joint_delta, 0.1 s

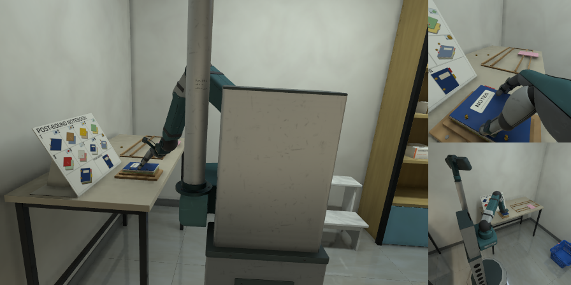R joints -42 53 100 -27 51, 537 477 52, 1 64 -77, 100 6 5, 73, tips 16 1 125, 21 78 125, 5 100 125. Torso joints 637. Base. Camera -631 127 477, 97 0 -25, 2 -100 6

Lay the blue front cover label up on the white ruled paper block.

R499500500502501499t499499500i500513501m500497500 B500500500
